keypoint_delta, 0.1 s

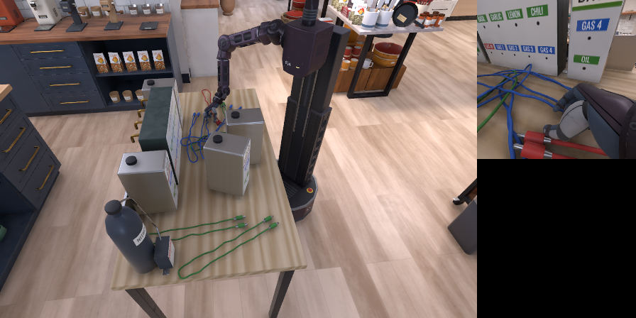R -169 951 1257, 10 75 -65, -98 -3 -18, 16, tips 13 19 105, 13 59 106, 5 36 63, -8 33 55, -18 33 50. Base. Camera 1830, 0 71 70, 100 0 0

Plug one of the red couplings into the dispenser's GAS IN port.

R500483505495500500504501502t500500500i500500500m500500499r500500499l500500499 B500500500
